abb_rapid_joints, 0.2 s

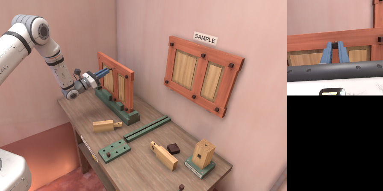R joints -6 61 101 37 -94 -11, 755 -65 1068, 79 -52 31, -55 -83 0, 13. Torso joints 608. Base. Camera -95 -546 1503, 82 24 -52, 31 -95 5
MoveAbsJ [-5.7,61.0,100.7,36.9,-93.6,-11.4], vmax, fine, tool0;
g_MoveTo 13.0;
Set_torso [607.7];
Set_base [0.0,0.0,0.0];

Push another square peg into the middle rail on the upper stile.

MoveAbsJ [-5.1,61.6,99.6,36.2,-93.7,-11.9], vmax, fine, tool0;
g_MoveTo 0.0;
